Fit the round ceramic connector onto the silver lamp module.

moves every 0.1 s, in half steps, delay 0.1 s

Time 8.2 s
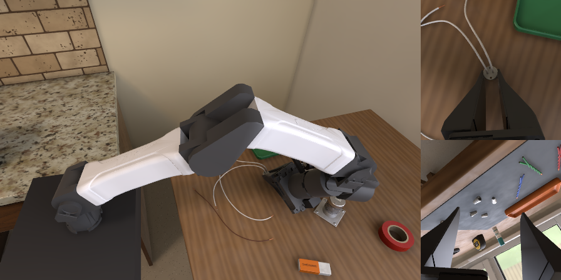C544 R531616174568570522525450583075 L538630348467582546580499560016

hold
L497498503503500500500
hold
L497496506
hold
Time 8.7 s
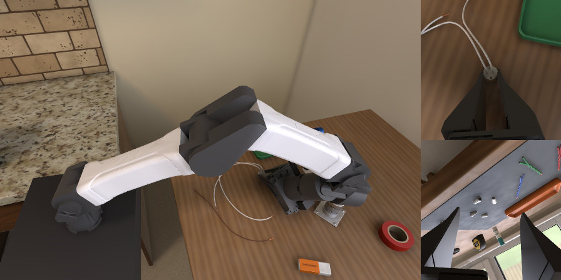C544 R531616174568570522525450583075 L536631348464581547580500560016

hold
L500500506
L497506509
L495508509
L495508509
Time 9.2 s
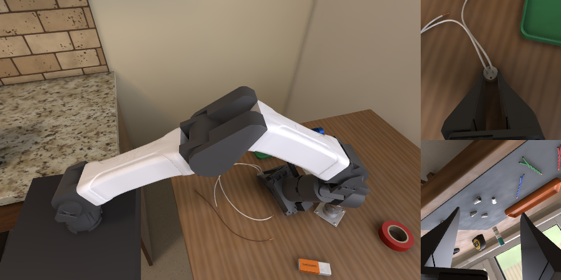C544 R531616174568570522525450583075 L535633349464580547580500560016

L497508509
L499512507501500499500
L499514504
hold
hold
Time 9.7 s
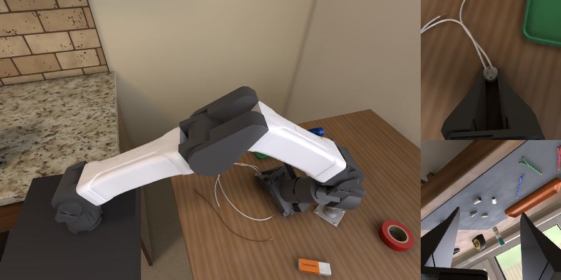C544 R531616174568570522525450583075 L534633349464580549580500560016

L497508506499500499514
L496502504499500501520
L497498503
L497494503497498500506
L501490501487496490500
